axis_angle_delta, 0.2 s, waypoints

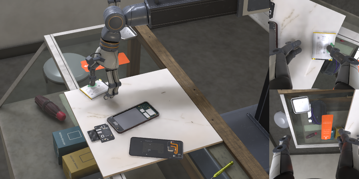R 641 -197 184, 0 0 -100, 0 100 0, 126, tips 0 -75 146, 12 74 147, -12 74 147. L 759 54 30, 23 12 -97, 31 -95 -4, 69, tips 0 43 143, 12 -42 145, -12 -42 144. Camera 1130 1116 971, -32 -70 -64, -92 39 4

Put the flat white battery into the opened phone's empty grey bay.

right position: 0.0 0.0 0.0
left position: -0.1 0.3 0.0; rotation: 0.86 0.46 0.23 0.1; gripper: 6.8; thumb: 0.0 0.0 0.0; index: 0.0 0.0 0.0; middle: 0.0 0.1 -0.1
